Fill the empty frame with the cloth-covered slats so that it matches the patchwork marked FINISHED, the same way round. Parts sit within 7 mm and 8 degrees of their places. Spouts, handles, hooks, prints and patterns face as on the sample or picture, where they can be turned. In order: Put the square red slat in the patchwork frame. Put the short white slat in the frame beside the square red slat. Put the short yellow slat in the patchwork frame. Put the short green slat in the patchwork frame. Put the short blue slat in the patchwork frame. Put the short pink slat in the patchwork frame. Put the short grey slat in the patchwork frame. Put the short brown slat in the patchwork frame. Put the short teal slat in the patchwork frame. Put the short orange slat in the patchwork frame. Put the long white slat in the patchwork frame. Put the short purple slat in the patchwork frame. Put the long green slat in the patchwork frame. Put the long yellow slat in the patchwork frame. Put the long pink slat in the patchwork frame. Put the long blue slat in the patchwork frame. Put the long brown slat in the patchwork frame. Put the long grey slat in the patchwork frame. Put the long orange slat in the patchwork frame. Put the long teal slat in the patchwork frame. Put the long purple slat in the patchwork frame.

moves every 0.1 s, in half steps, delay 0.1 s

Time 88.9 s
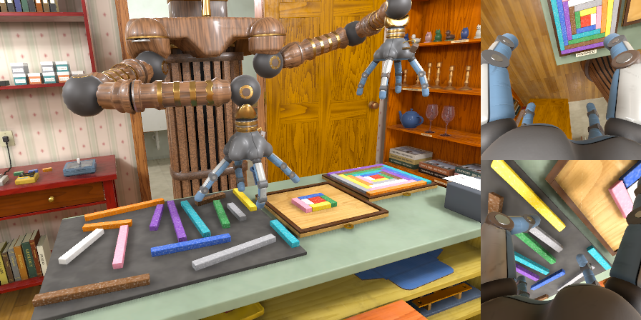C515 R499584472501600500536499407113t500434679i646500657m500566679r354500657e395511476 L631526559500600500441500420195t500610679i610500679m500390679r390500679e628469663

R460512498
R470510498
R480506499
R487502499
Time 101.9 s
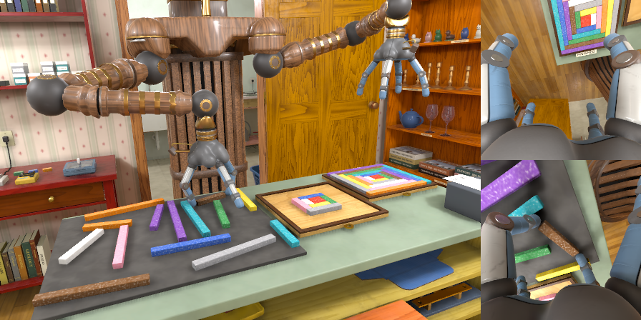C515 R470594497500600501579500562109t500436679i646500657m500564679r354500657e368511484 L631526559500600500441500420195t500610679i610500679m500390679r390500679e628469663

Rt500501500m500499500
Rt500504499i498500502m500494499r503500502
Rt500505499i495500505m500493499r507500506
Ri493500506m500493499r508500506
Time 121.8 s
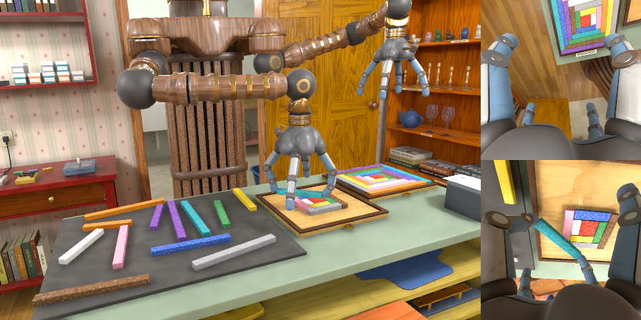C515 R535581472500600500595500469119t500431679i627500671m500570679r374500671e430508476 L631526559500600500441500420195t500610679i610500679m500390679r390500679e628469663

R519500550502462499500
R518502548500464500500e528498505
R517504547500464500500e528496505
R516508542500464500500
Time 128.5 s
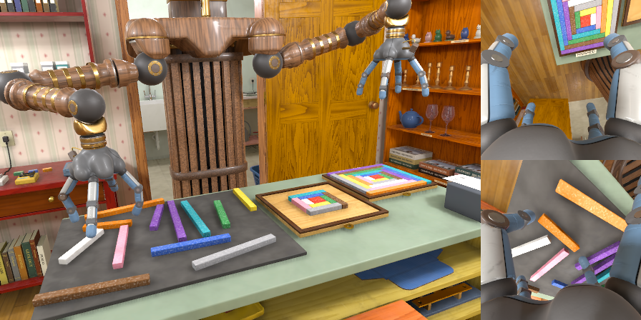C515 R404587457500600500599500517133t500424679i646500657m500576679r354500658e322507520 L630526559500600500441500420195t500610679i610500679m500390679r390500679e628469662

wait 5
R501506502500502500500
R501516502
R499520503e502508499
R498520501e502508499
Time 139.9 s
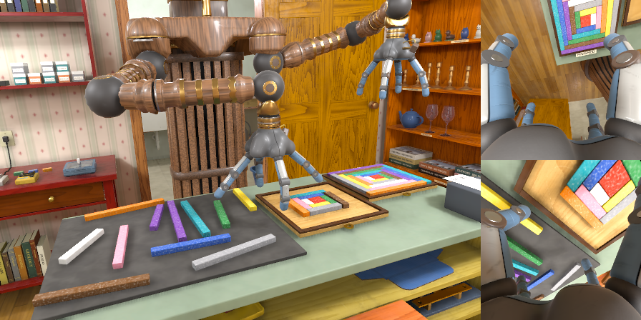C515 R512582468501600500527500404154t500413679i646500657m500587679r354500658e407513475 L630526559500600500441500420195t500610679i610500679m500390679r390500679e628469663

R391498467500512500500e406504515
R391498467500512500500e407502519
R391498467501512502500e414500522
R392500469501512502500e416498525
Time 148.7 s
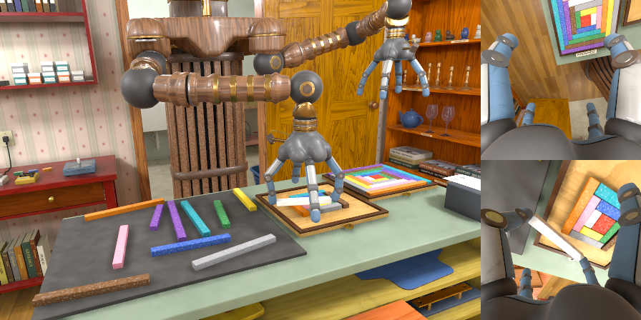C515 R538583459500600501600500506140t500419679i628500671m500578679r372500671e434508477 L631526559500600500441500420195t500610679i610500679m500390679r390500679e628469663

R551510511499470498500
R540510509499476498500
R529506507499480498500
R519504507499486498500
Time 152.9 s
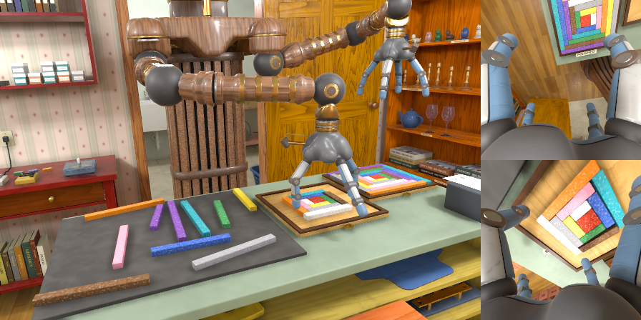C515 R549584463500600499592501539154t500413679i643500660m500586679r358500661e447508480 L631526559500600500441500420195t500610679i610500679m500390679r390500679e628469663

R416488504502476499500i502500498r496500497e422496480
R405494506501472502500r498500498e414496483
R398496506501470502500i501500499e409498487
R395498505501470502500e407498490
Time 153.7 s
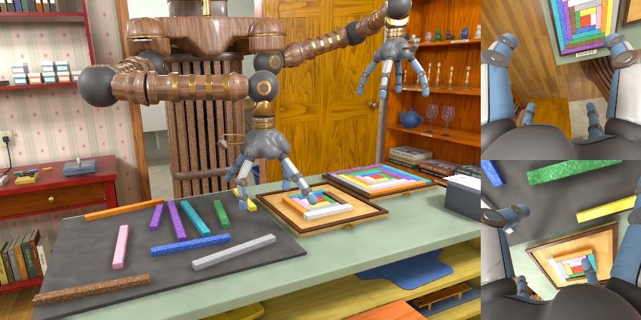C515 R508581465501600499567500574154t500413679i646500657m500587679r354500658e406506474 L631526559500600500441500420195t500610679i610500679m500390679r390500679e628469663

R392498505501470502500
R392498505503470501500
R392500505504470502500e406498525
R394500504501470502500e411492529
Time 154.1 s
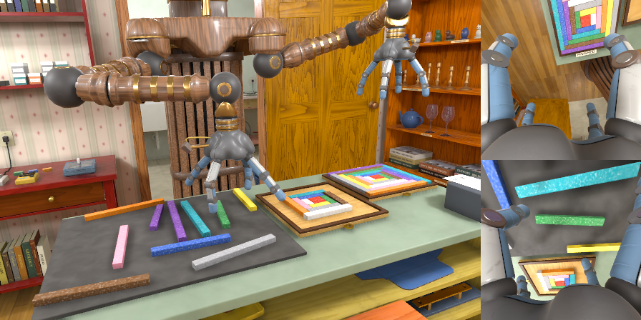C515 R485581466501600500548500588154t500413679i646500657m500587679r354500658e383506478 L631526559500600500441500420195t500610679i610500679m500390679r390500679e628469663

R395500505501470502500e411494533
R395502505501470502500e410496539
R397504504501472502500e417496541
R402506505501472502500e421494544
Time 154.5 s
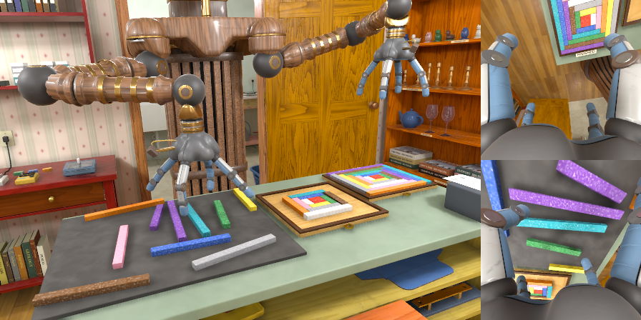C515 R462582467501600500526500596154t500413679i646500657m500587679r354500658e362504486 L631526559500600500441500420195t500610679i610500679m500390679r390500679e628469663

R411510504501470502500e430494542
R421512505500470500500
R435512503500474500500
R445514504499478503500
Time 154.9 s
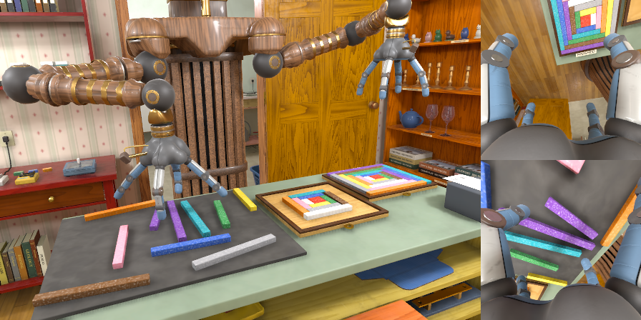C515 R444584467501600500504500600154t500413679i646500657m500587679r354500658e345503496 L630526559500600500441500420195t500610679i610500679m500390679r390500679e628469663

R458512502499482503500
R471508503500486500500
R481506503500492500500
R487504502
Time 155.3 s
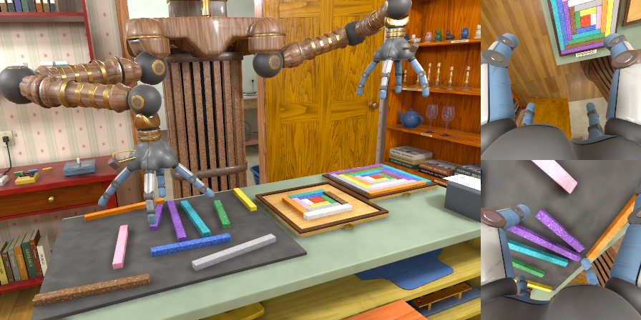C515 R436587468500600500491500600154t500413679i646500657m500587679r354500658e338504502 L630526559500600500441500420195t500610679i610500679m500390679r390500679e628469663

hold
R497498502500500500500
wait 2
R500508500
R499516498
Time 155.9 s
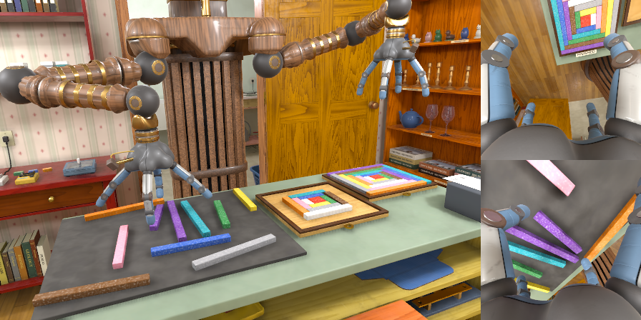C515 R435587468500600500490500600154t500413679i646500657m500587679r354500658e337504503 L630526559500600500441500420195t500610679i610500679m500390679r390500679e628469663

R498520501
R498522501e505508497
R498518501
R498512501
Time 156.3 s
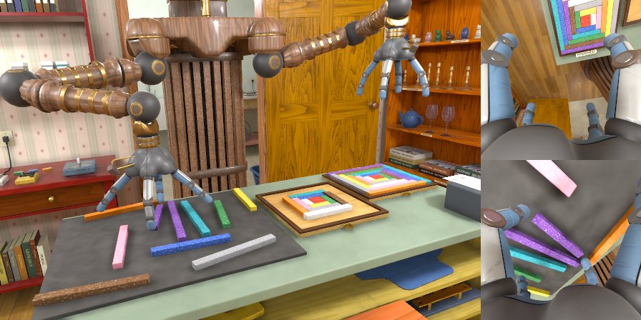C515 R435591468500600500490500600154t500413679i646500657m500587679r354500658e338506502 L630526559500600500441500420195t500610679i610500679m500390679r390500679e628469663

R498508501
R498504501
hold
hold
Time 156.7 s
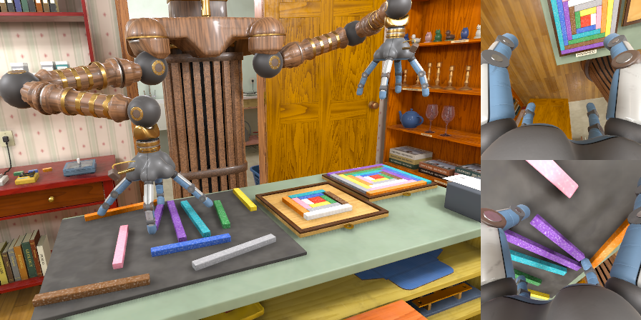C515 R435594467500600500490500600154t500413679i646500657m500587679r354500658e338507502 L630526559500600500441500420195t500610679i610500679m500390679r390500679e628469663

Rt500503500m500498500
Rt500505500m500493500
Rt500505500m500491500
Rm500496500
Rt500502500m500496500
Rt500502500
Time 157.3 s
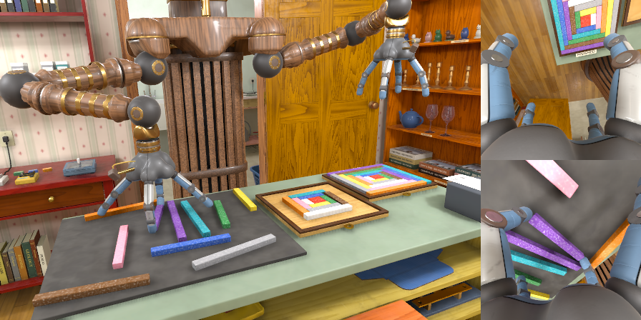C515 R435593467500600500490500600143t500418679i646500657m500580679r354500658e338507502 L630526559500600500441500420195t500610679i610500679m500390679r390500679e628469663

Rt500499500m500499500
Rt500502500i497500503m500495500r503500502
Rt500503500i495500505m500494500r507500506
Rt500506500i492500506m500493500r508500506
Ri492500506m500493500r508500506
R498492501i492500506r508500506
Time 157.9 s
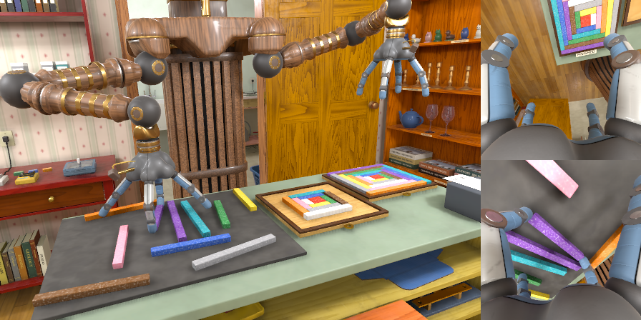C515 R435593467500600500490500600140t500418679i641500662m500578679r360500663e338507502 L630526559500600500441500420195t500610679i610500679m500390679r390500679e628469663

R498484501i492500505r507500505
R498474501i492500505r508500505
R499468503i493500504
R512464504
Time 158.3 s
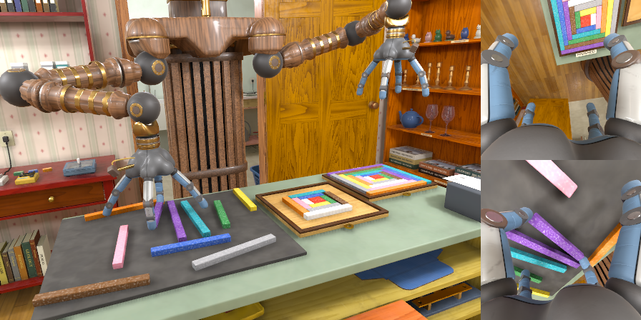C515 R435590467500600500490500600140t500418679i630500669m500578679r370500669e338506502 L630526559500600500441500420195t500610679i610500679m500390679r390500679e628469663

R525464505500498500500
R544470509500496500500
R564480510500496500500e551490458
R583488512500496500500e569496449
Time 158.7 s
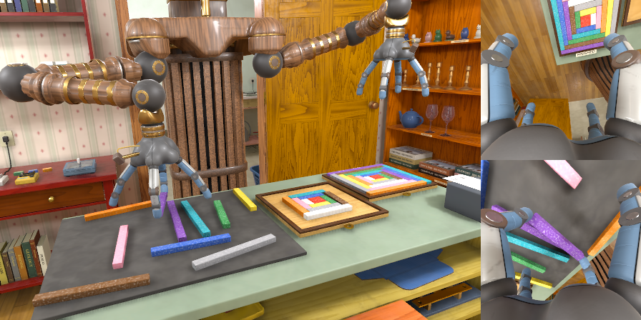C515 R441583468500600500489500599140t500418679i627500671m500578679r373500671e341502499 L630526559500600500441500420195t500610679i610500679m500390679r390500679e628469663

R594492514502494499500e580502446
R599496515502494499500e591502446
R604498514500494500500
R604498514499494498500
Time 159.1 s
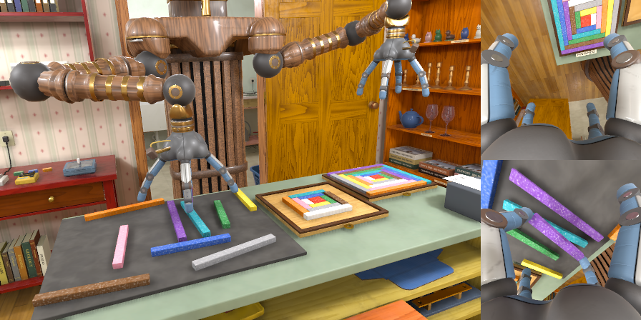C515 R461582471500600501485499599140t500418679i627500671m500578679r373500671e358502488 L631526559500600500441500420195t500610679i610500679m500390679r390500679e628469663

R602498516499494498500
R602498516499494498500e602504465
R604498514499494498500e605502470
R604498514499494498500e607506476
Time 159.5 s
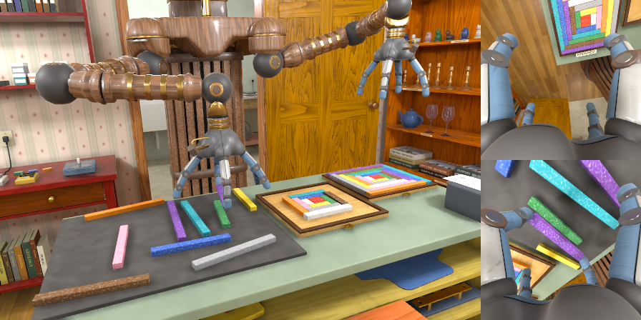C515 R484581474499600500481499598140t500418679i627500671m500578679r373500671e380503479 L631526559500600500441500420195t500610679i610500679m500390679r390500679e628469663

R604498514499494498500e606506482
R604498514499494498500e605502487
R604498514499494498500e604502493
R602498516499494498500e605506499
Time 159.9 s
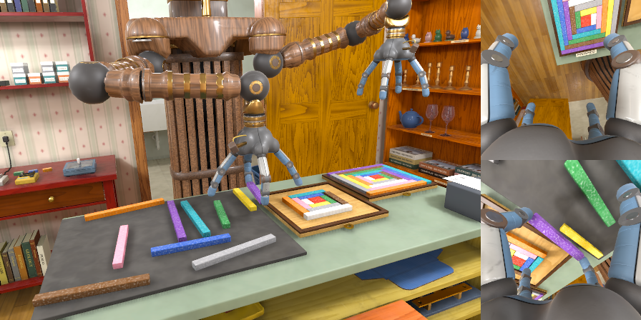C515 R508581477499600500476499597140t500418679i627500671m500578679r373500671e404503474 L631526559500600500441500420195t500610679i610500679m500390679r390500679e628469663

R602498516499494498500e604506505
R602498516e603504510
R602502516499496498500e602506516
R599504515498494497500e600502519
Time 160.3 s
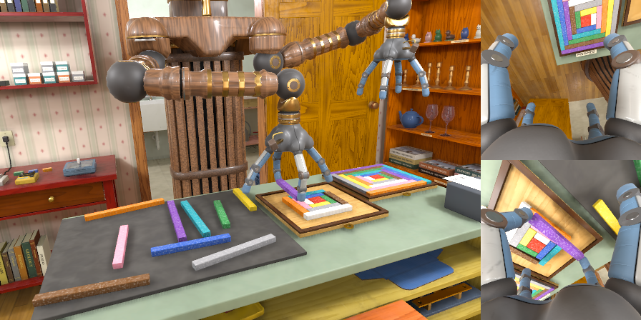C515 R531581480499600501473499596140t500418679i627500671m500578679r373500671e427504475 L631526559500600500441500420195t500610679i610500679m500390679r390500679e628469663

R594506514498494497500
R584506511499494498500
R574508510499494498500
R562510509498494497500e563506525
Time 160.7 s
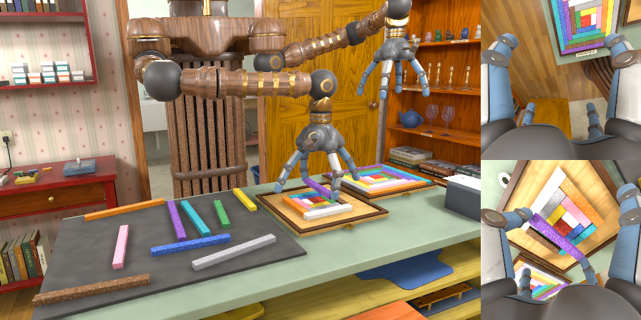C515 R552583483499600500468499595140t500418679i627500671m500578679r373500671e448505480 L631526559500600500441500420195t500610679i610500679m500390679r390500679e628469663

R551510507498496497500e552504523
R537508504499496498500e545504520
R525508505
R516504502
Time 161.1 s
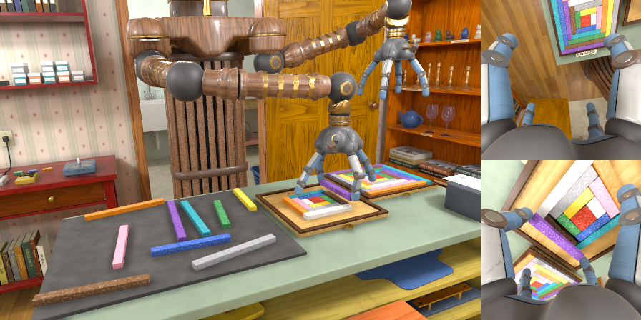C515 R565586484499600500465500594140t500418679i627500671m500578679r373500671e460506485 L631526559500600500441500420195t500610679i610500679m500390679r390500679e628469663

R508500502
hold
hold
hold
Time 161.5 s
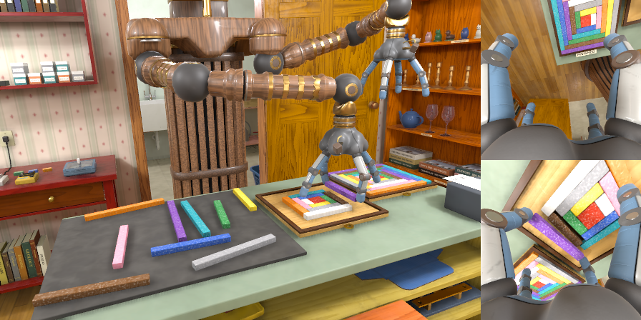C515 R568586485500600500465500594140t500418679i627500671m500578679r373500671e463506487 L631526559500600500441500420195t500610679i610500679m500390679r390500679e628469663

R498506504
R496514505
R496520505
R495518503
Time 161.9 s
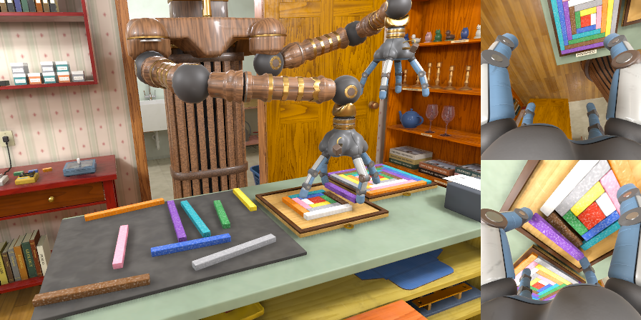C515 R567588485500600500465500593140t500418679i627500671m500578679r373500671e463507487 L631526559500600500441500420195t500610679i610500679m500390679r390500679e628469663

R494514502
R493510500
R494506499499500498500
R494504499
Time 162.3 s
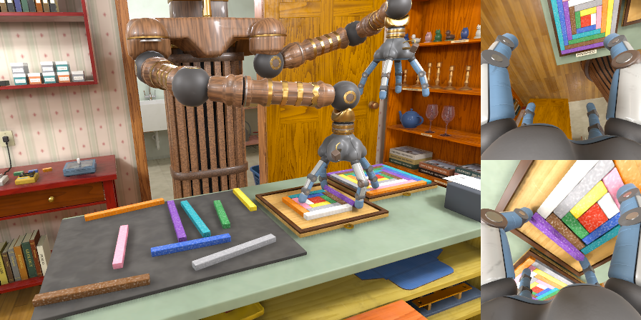C515 R567591485500600500465500594140t500418679i627500671m500578679r373500671e463510487 L631526559500600500441500420195t500610679i610500679m500390679r390500679e628469663

hold
hold
hold
Rt500503500m500497500
R497500502t500499500m500500501
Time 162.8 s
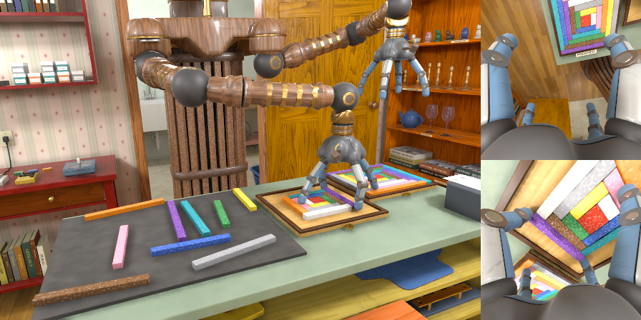C515 R567592485500600499465501594140t500418679i627500671m500578679r373500671e462510487 L631526559500600500441500420195t500610679i610500679m500390679r390500679e628469663

R497502502m500501500
Rt500498500m500501500
R498496501t500498500m500502500
R498488501t500497500m500503500
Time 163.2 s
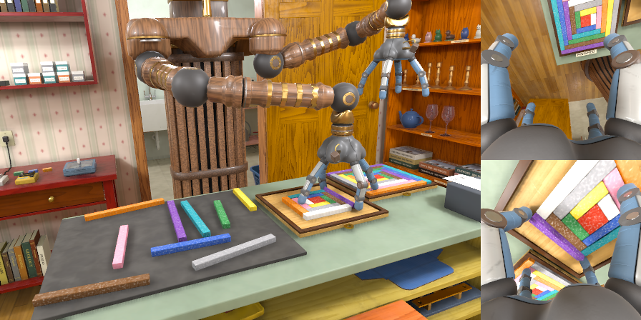C515 R566592485500600499465501594144t500417679i627500671m500580679r373500671e462510487 L631526559500600500441500420195t500610679i610500679m500390679r390500679e628469663

R497478502t500493500i508500495m500509500r492500495
R494468502t500488500i512500492m500514499r488500492
R484464498t500488500i513500491m500514499r487500491e491480494
R471464496t500493500i510500493r490500492e478480488
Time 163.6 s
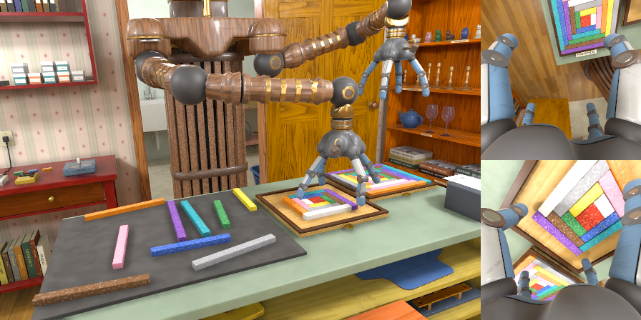C515 R566587485500600499465501593165t500406679i636500665m500591679r364500665e461508486 L631526559500600500441500420195t500610679i610500679m500390679r390500679e628469663

R451470492500502500500i508500494r493500494e459488482
R433480490503504501500e446492476
R413488486503504501500t500501500i502500498r497500498e423494472
R401492485500504500500e413496472
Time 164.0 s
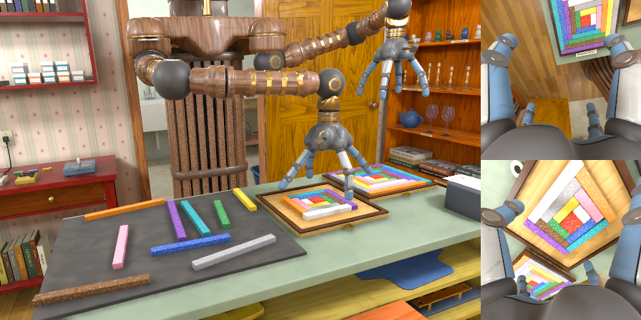C515 R554582483501600500466500594175t500402679i645500658m500597679r355500658e452504481 L631526559500600500441500420195t500610679i610500679m500390679r390500679e628469663

R392494483500504500500e408500475
R390498483501504502500e404502480
R390498483501504502500e403502485
R390500483501504502500e402506491
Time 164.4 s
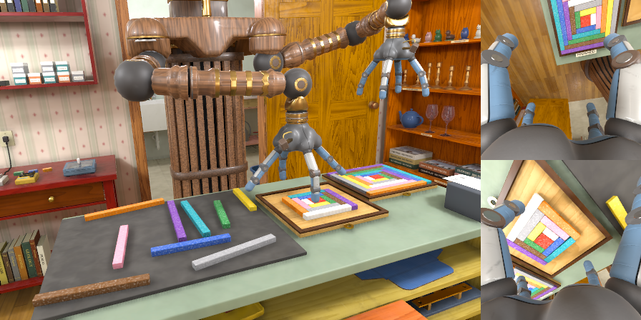C515 R532581479501600499469501595175t500403679i646500658m500597679r354500657e429503475 L630526559500600500441500420195t500610679i610500679m500390679r390500679e628469663

R388502481502506503500e403500495
R390504480e406500500
R393504481501504502500e405506506
R397506483501506502500e410504510
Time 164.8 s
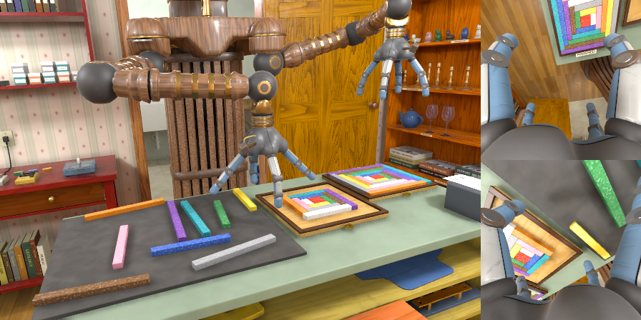C515 R508582474501600499472501596175t500403679i646500658m500597679r354500658e406504474 L631526559500600500441500420195t500610679i610500679m500390679r390500679e628469663

R406510486501506502500e417502513
R419512487501504502500e430502514
R433514490501504502500
R444514492
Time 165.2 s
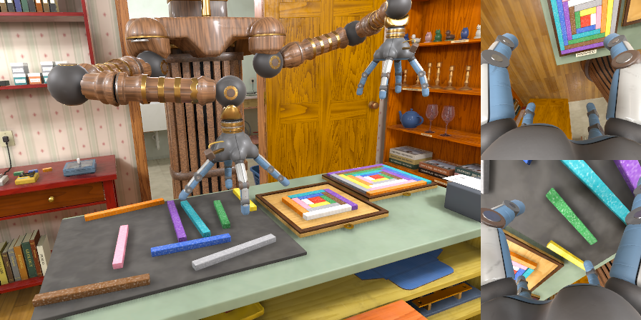C515 R489584471500600500476500597175t500403679i646500658m500597679r354500658e386504477 L630526559500600500441500420195t500610679i610500679m500390679r390500679e628469663

R458512495500502500500
R468508495500502500500
R479506497
R487502499
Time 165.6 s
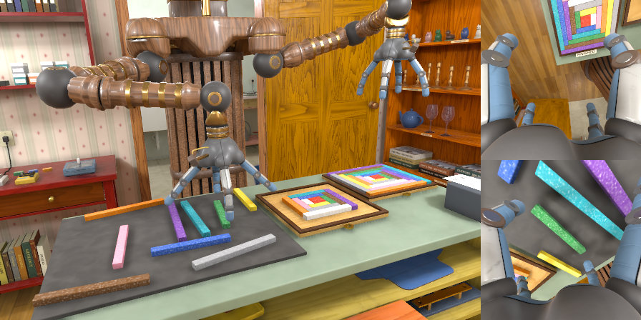C515 R481587469500600500478500598175t500403679i646500658m500597679r354500658e377506480 L631526559500600500441500420195t500610679i610500679m500390679r390500679e628469663

R493500500
hold
hold
R498506501
R497516499500502500500
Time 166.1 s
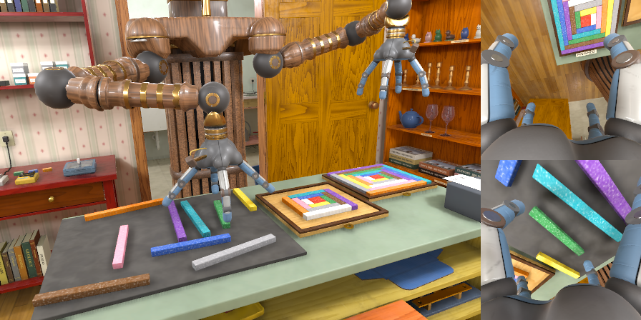C515 R480587469500600500478500597175t500403679i646500658m500597679r354500658e376506480 L631526559500600500441500420195t500610679i610500679m500390679r390500679e628469663

R497520499
R497520499
R498518501e506504498
R498512501e506502498
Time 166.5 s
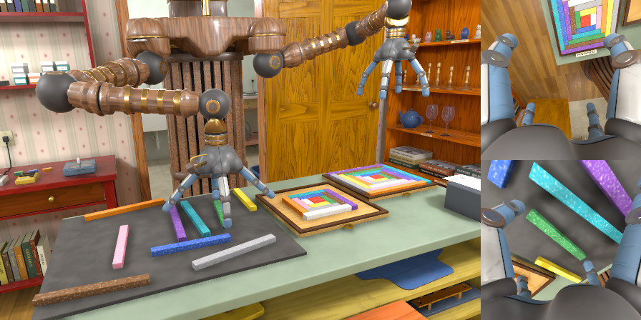C515 R480592469500600500479500598175t500403679i646500658m500597679r354500658e376509480 L631526559500600500441500420195t500610679i610500679m500390679r390500679e628469663

R497506502
R497504502
hold
hold
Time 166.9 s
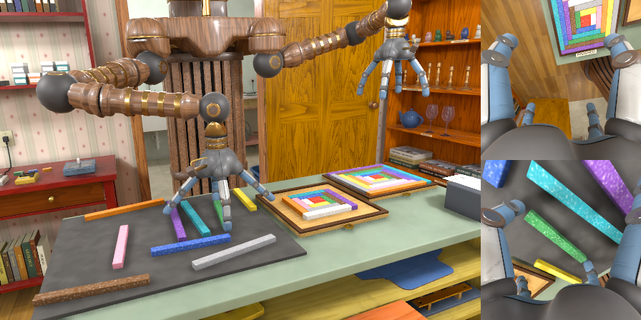C515 R480594469500600500479500598175t500403679i646500658m500597679r354500658e377509480 L631526559500600500441500420195t500610679i610500679m500390679r390500679e628469663

R498500501
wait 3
Rt500505500m500494500
hold
Rm500494500
Rt500502500m500495500
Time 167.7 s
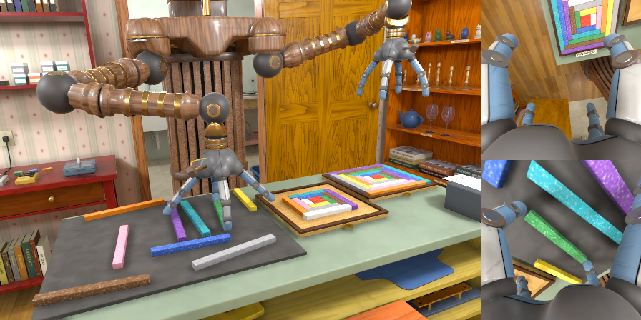C515 R480594469500600500479500598166t500407679i646500658m500593679r354500658e377509480 L631526559500600500441500420195t500610679i610500679m500390679r390500679e628469663

Rt500502500
Rt500498500m500498500
Rt500502501i498500502m500494501r502500501
Rt500503501i493500506m500493501r505500504
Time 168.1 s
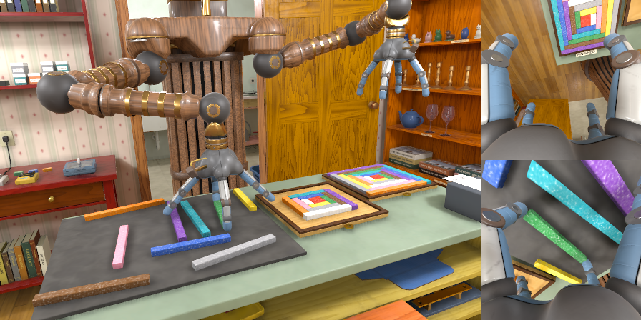C515 R480594469500600500479500598163t500407679i646500658m500590678r354500658e377509480 L631526559500600500441500420195t500610679i610500679m500390679r390500679e628469663

Rt500506501i492500506m500491501r507500506
Ri492500506r508500506
R497494502i492500506r508500506
R497488502t500505500i492500505r508500505
